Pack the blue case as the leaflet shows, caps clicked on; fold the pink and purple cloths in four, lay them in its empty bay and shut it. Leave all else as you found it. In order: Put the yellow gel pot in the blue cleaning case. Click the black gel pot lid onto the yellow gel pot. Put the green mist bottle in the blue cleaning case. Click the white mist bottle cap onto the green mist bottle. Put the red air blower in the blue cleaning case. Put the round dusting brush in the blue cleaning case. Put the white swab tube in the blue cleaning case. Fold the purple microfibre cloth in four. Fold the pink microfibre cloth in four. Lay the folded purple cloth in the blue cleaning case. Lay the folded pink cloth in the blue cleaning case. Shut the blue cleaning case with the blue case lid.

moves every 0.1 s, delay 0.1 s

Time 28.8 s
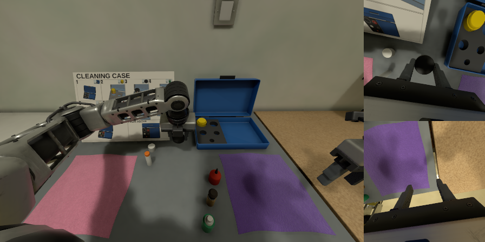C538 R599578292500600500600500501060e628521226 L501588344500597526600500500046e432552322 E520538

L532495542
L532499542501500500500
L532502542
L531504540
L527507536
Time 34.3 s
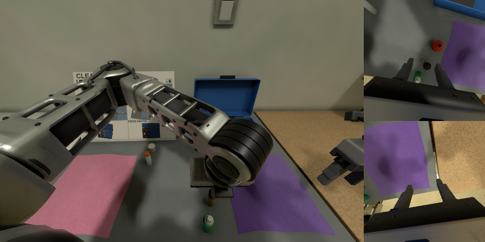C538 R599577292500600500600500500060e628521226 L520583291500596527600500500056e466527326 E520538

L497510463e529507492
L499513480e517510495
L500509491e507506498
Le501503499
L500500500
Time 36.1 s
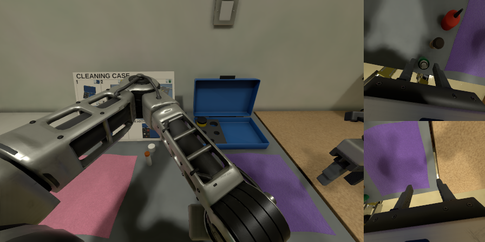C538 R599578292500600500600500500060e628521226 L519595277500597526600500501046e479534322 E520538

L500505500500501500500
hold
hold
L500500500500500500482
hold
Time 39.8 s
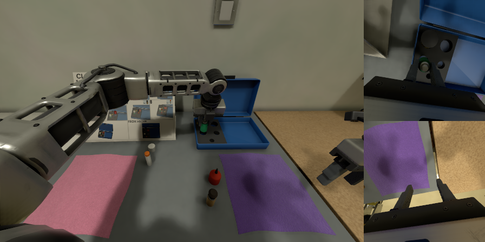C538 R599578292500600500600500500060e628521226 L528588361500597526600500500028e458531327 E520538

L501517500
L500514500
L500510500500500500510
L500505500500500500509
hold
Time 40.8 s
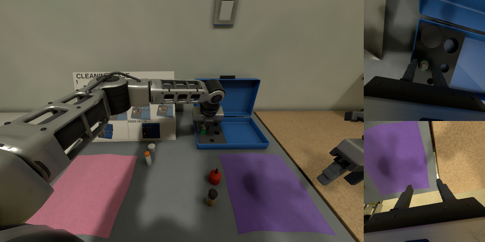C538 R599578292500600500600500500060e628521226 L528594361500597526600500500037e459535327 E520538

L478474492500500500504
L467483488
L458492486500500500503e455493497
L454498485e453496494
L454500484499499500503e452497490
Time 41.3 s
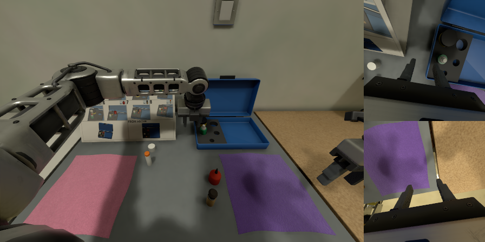C538 R599578292500600500600500500060e628521226 L511585356500596526600500500044e443529327 E520538

L454501483
L453502483499500501504
L453503484
L454506485500500500500
L457512486
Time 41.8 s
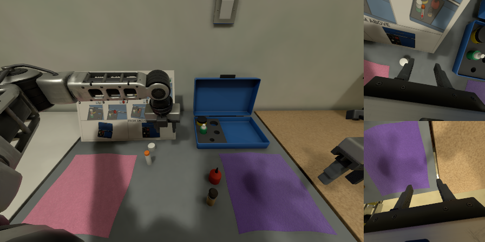C538 R599577292500600500600500500060e628521226 L485585347500597526600500500051e417528319 E520538

L463518487
L477520491
L491519497
L498512499e501501500
Le501496501
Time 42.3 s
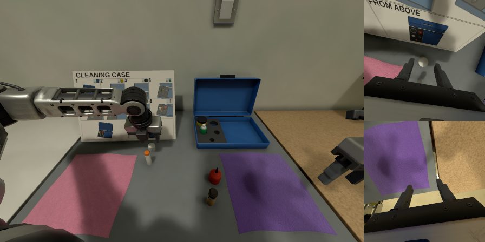C538 R599577292500600500600500500060e628521226 L472594342500597526600500500051e402532309 E520538

hold
hold
L500509500500500500497
L500519500500500500494
L500521500
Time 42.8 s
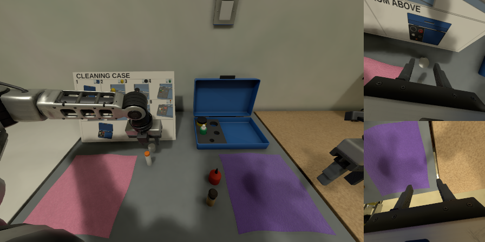C538 R599578292500600500600500500060e628521226 L472598342500597526600500500045e402533310 E520538

L500518500500500500491
L500512500
L500505499
hold
L500500500
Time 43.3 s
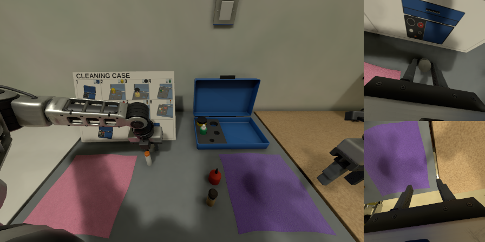C538 R599578292500600500600500500060e628521226 L472605342500597526600500500036e403536310 E520538

L500500500500500500481
hold
L500500500
hold
L500498500
L500488500
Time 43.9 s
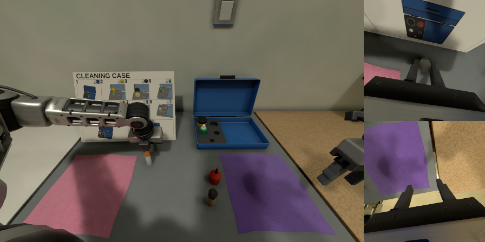C538 R599578292500600500600500500060e628521226 L472605342500597526600500500028e403536310 E520538

L502476501
L507464503
L515458505
L526461509
L536468513
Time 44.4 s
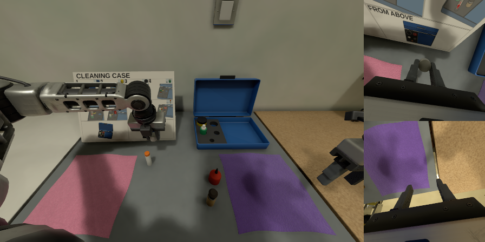C538 R599578292500600500600500500060e628521226 L477587344501597526600499500028e405531312 E520538

L543478515e540487524
L547487516
L548494516
L549498517
L549501517
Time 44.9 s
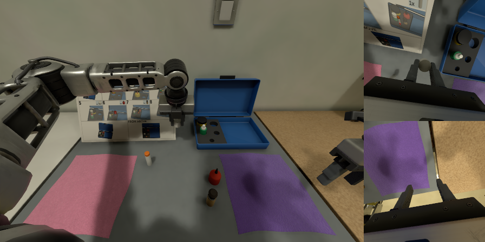C538 R599578292500600500600500500060e628521226 L501579352500597525600500500028e428526324 E520538

L549502517
L546504516
L541507514e543502501
L526512510e529503500
L511516505
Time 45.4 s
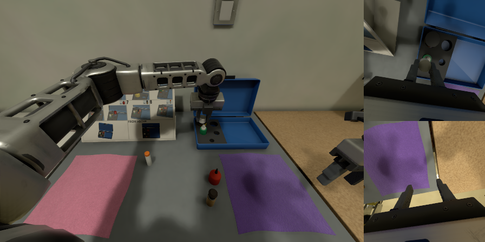C538 R599578292500600500600500500060e627521226 L526581360500597525600500500028e455527327 E520538

L503512502
hold
hold
hold
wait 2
L499507501
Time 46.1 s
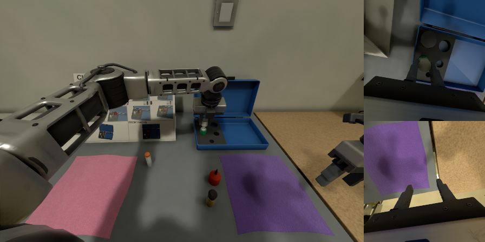C538 R599579292500600500600500500060e628521226 L528586361500597526600500500028e458530327 E520538

L499514501
L499517501
L500515500
L500514500
L500512500
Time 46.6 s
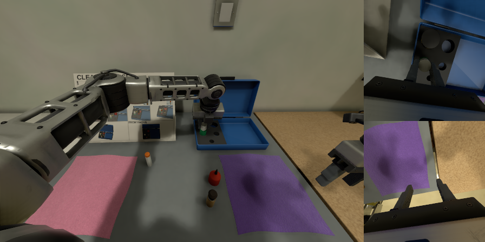C538 R599579292500600500600500500060e628521226 L527592361500597526600500500028e458534327 E520538

L500513500
L500516500
L500511500
L499504500
L499498500
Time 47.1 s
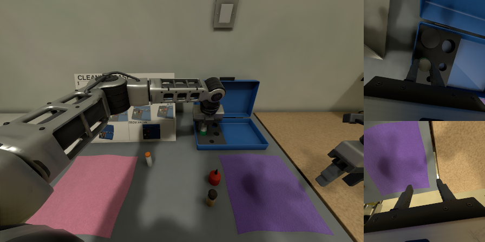C538 R599579292500600500600500500060e628521226 L528593362500596527600500500028e459535328 E520538

L500492500
L500491500
hold
hold
hold
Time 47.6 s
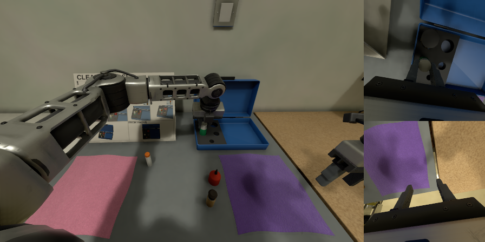C538 R599579292500600500600500500060e628521226 L527591361500597526600500500028e458533327 E520538

L500505500
L500509500500500500510
L500507500500500500508
hold
hold
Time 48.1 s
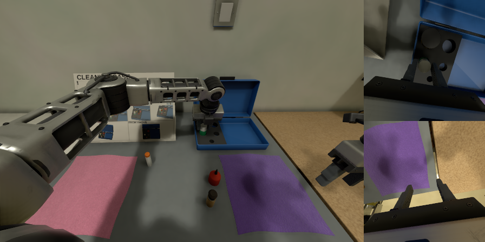C538 R599579292500600500600500500060e628521226 L527593361500597526600500500036e458535327 E520538

L500498500
L500490500e502492501
L501481497e500486501
L502479483500500500503
L502481468500500500510
L502488459
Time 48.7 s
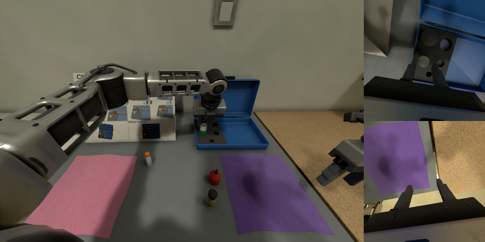C538 R599578292500600500600500500060e628521226 L528586358500597526600500500039e457530327 E520538

L503494454500499500505
L503498452
L503500452499500501507
L503501452e511498499
L504502452499500500505e512499499
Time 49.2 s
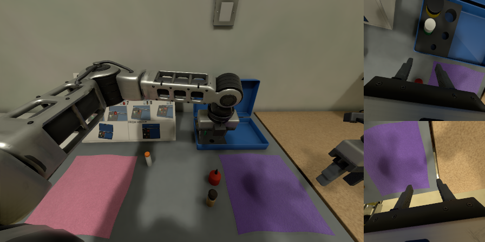C538 R599578292500600500600500500060e628521226 L529582333500597526600500501058e457529327 E520538

L503503454e515500498
L503506458
L502510471
L501513486
L500509495
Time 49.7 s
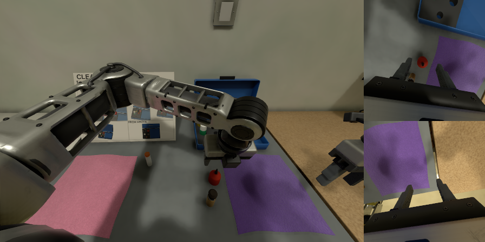C538 R599578292500600500600500500060e628521226 L530585310500597526600500501063e465529326 E520538

hold
hold
hold
L500512500500500500495
L500524499500500500491
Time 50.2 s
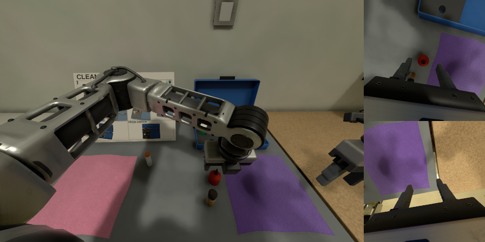C538 R599578292500600500600500500060e628521226 L531588309500597526600500501063e466531326 E520538

L500527498
L500524498500500500491
L500515499
L500506500501501500500
L500501500
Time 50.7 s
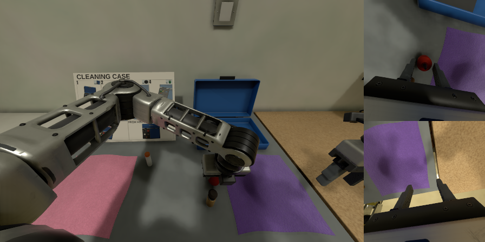C538 R599578292500600500600500500060e628521226 L530600308500597526600500501045e466538326 E520538

L500500500500500500500
L500499500500500500486
hold
L500500500
hold
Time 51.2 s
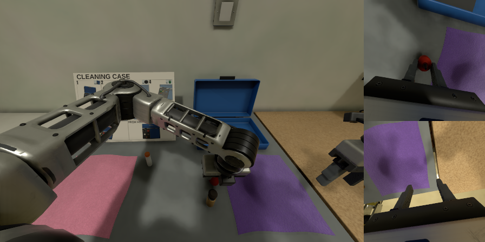C538 R599578292500600500600500500060e628521226 L530600308500596526600500500033e466538326 E520538

L500498500
L500488501
L501476504
L503468517e495479502
L506466532
L508474544
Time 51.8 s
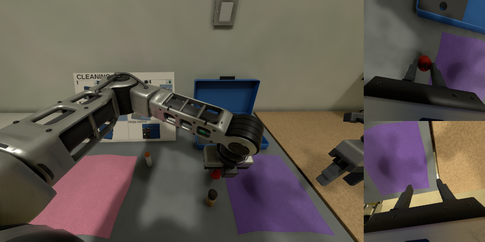C538 R599579292500600500600500500060e628521226 L531591311500596526600500500032e465532326 E520538

L509485550
L509493553
L509497554
L510499554e508497498
L510500554
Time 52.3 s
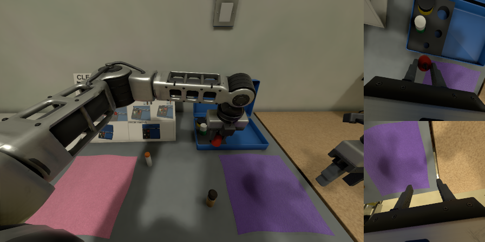C538 R599579292500600500600500500060e628521226 L536583339500597526600500500032e464529326 E520538

L510500554
L510502553
L509505547
L508506541
L506509530
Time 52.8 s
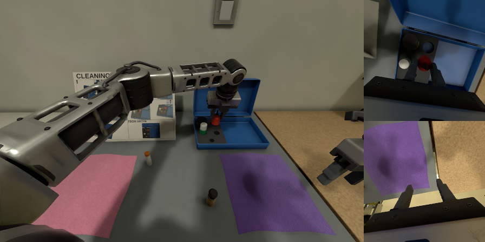C538 R599578292500600500600500500060e628521226 L541582367500597525600500500032e476529323 E520538

L504516517
L502515508
hold
L500501500
hold
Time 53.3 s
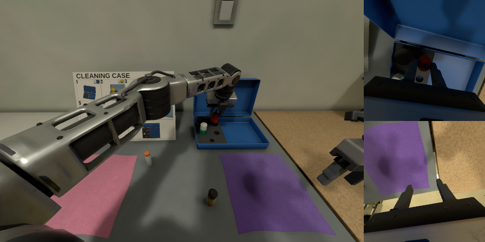C538 R599578292500600500600500500060e628521226 L543588377500597526600500500032e485533319 E520538

hold
L500505500
L500512499
L500516499
L500517499
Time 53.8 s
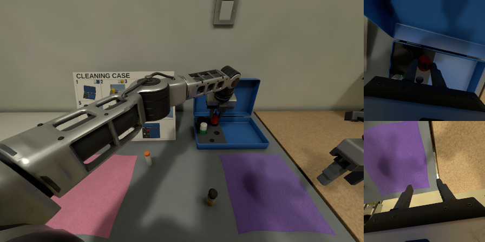C538 R599578292500600500600500500060e628521226 L543590376500597526600500500032e485534319 E520538

L500516499
L500512500500500500513
L500507500
hold
hold
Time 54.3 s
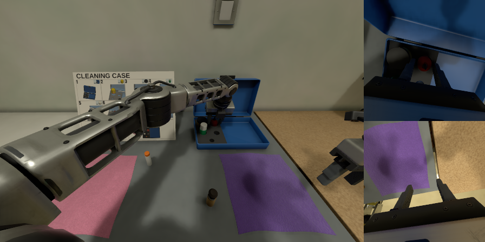C538 R599578292500600500600500500060e628521226 L543598376500597526600500500045e486538319 E520538

hold
L500493500
L500482500
L499472495
L497466486
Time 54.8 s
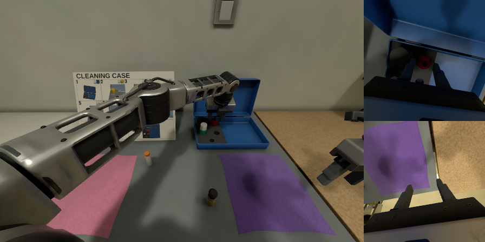C538 R599578292500600500600500500060e628521226 L543592376500597526600500500045e485536319 E520538

L495472475e472483512
L492485463e468488511
L489494454
L489498450
L490499450
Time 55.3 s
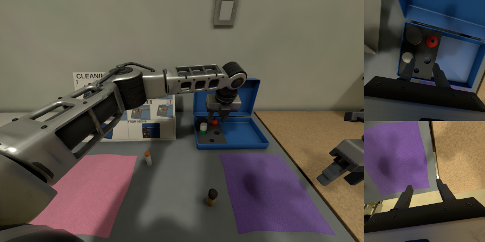C538 R599578292500600500600500500060e628521226 L539582357500596527600500500045e470529325 E520538

L489501449e483499503
L489501449e487499502
L489501449e493500501
L490501449e498498500
L489501448
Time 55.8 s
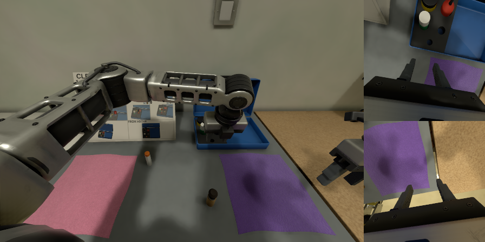C538 R599578292500600500600500500060e628521226 L533582329500596527600500500045e461529327 E520538

L489501448499499500503
L490502449
L490504449
L490505450e517500497
L491507459e516492497
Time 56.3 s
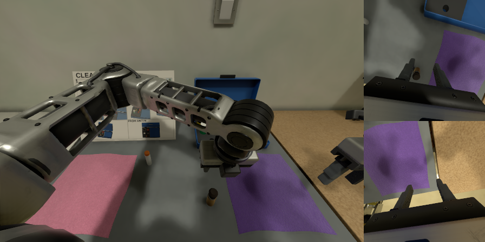C538 R599577292500600500600500500060e628521226 L526582301500596527600499501048e465529326 E520538

L495511474e513492497
L498512488
L499507496
hold
hold
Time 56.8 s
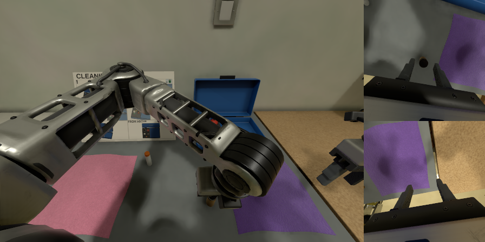C538 R599578292500600500600500500060e628521226 L524587291500596526600500501048e470528325 E520538

hold
L500512500500500500496
L500524499500500500492
L499527499
L499524499500500500491
L500515499
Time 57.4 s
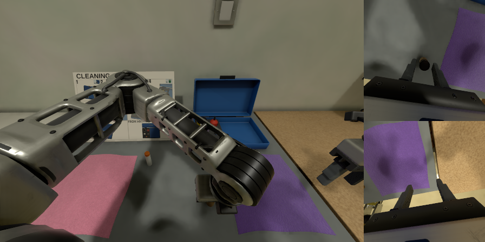C538 R599578292500600500600500500060e628521226 L524595291500597526600500501040e471533325 E520538

L500506500499501500500
hold
hold
hold
L500500500500500500481
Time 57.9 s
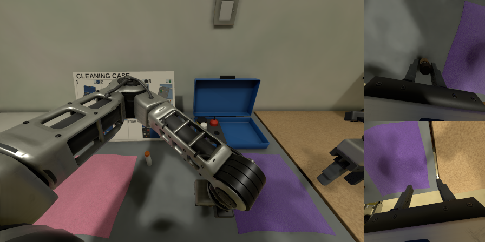C538 R599578292500600500600500500060e628521226 L524599291500597525600500500031e471535325 E520538

hold
hold
hold
L500494500
L500484500
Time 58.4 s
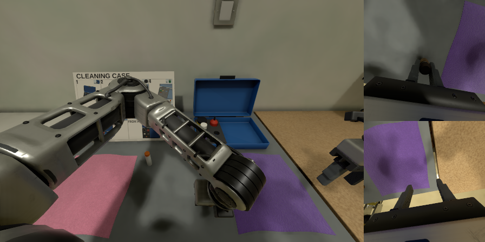C538 R599578292500600500600500500060e628521226 L524599291500597525600500500023e471535325 E520538

L502474507
L506468519
L509470531e488478502
L511479540
L512487546
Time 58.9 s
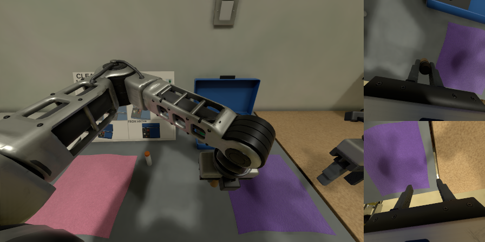C538 R599578292500600500600500500060e628521226 L527585301500597525600500500023e467527326 E520538

L512493548
L513496547
L514499547
L513500548
L513500548e506500499
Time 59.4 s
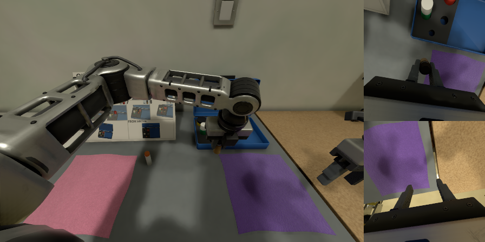C538 R599578292500600500600500500060e628521226 L534582328500597525600500500023e463526326 E520538

L513501548e511498498
L514502547
L513504545
L512506542
L509510531
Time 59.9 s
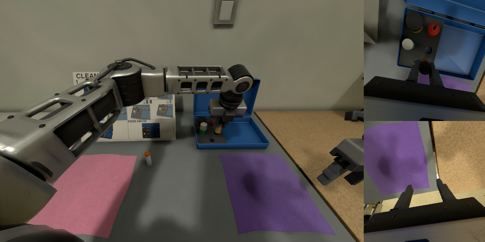C538 R599578292500600500600500500060e628521226 L541583354500597525600500500023e470527325 E520538

L506515516
L503514505
L501507501501500500500
hold
hold
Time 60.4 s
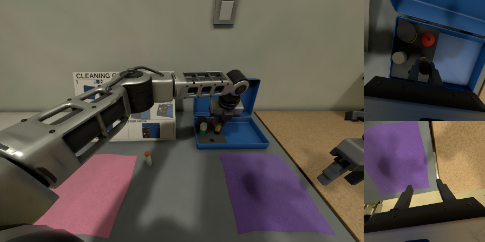C538 R599578292500600500600500500060e628521226 L543588360500597526600500500023e475531324 E520538

L500507499
L500514499
L500517500
L500517500
L500514499
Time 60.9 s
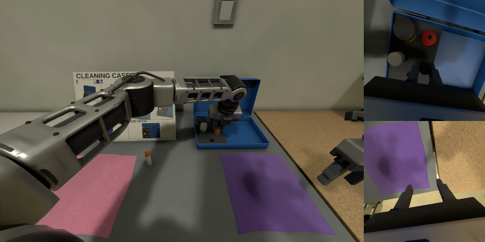C538 R599578292500600500600500500060e628521226 L543594360500597526600500500023e475534323 E520538

L500509500500500500510
L500505500500500500508
hold
hold
L500498500
